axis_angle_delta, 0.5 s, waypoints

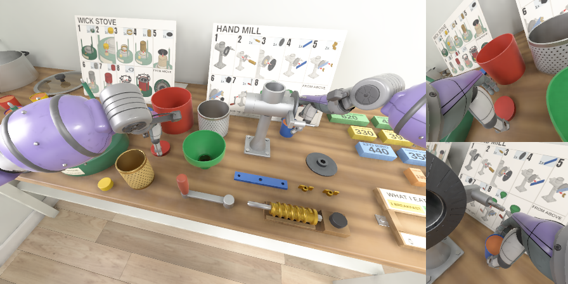R 608 -233 904, -4 35 -94, 99 13 1, 46, tips 15 16 124, 24 77 126, 6 78 126, -10 41 58. L 517 186 896, 0 0 -100, -94 -33 0, 71, tips 15 -4 124, 24 -90 126, 6 -90 125, -10 -40 66. Base. Head 3 47. Camera 178 4 1269, 68 3 -73, 5 -100 0

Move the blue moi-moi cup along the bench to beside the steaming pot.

right position: 0.0 0.0 0.0; gripper: 3.1; thumb: 0.1 1.1 -0.1; index: 0.0 -0.4 0.0; middle: -0.1 -0.7 -0.1; ring: 0.0 0.1 -0.2
left position: 0.0 0.0 -2.4; rotation: 0.02 -0.08 1.00 0.8; gripper: 7.1; thumb: 0.0 0.0 0.0; index: 0.0 0.0 0.0; middle: 0.0 0.0 0.0; ring: 0.0 0.0 -0.1
base: 0.0 0.0 0.0
